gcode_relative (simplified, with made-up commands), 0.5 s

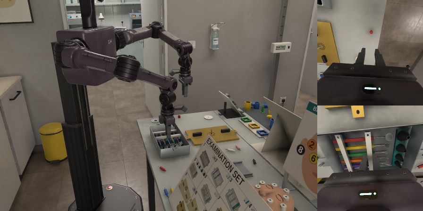R 462 -3 53, 0 -1 -100, 54 -84 1, 13. L 459 347 162, 0 0 -100, -54 84 0, 28. Base. Camera 839 -1133 709, -33 87 -38, 94 34 -3

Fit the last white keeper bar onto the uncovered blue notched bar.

T1 G91 G1 X-0.1 Y1.3 Z-3.6 A0.4 B0.2 C0.0 S0.0
